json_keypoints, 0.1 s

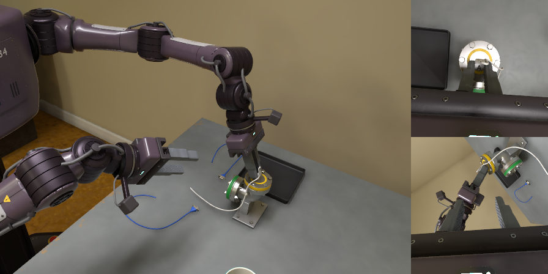R 590 51 249, 57 74 -36, -54 0 -84, 50. L 715 213 150, 41 -5 -91, -13 -99 0, 14. Camera 819 -458 722, -28 76 -58, 92 39 7
{"right": {"points": [522.2, -37.6, 292.3, 609.1, 51.0, 278.0, 571.6, 51.0, 219.4]}, "left": {"points": [666.1, 218.5, 259.3, 712.6, 195.7, 149.7, 717.0, 229.5, 149.9]}}

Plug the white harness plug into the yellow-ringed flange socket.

{"right": {"points": [522.4, -38.0, 292.7, 609.3, 50.6, 278.4, 571.8, 50.6, 219.8]}, "left": {"points": [666.5, 217.8, 257.9, 712.3, 188.8, 148.4, 718.3, 234.4, 148.5]}}
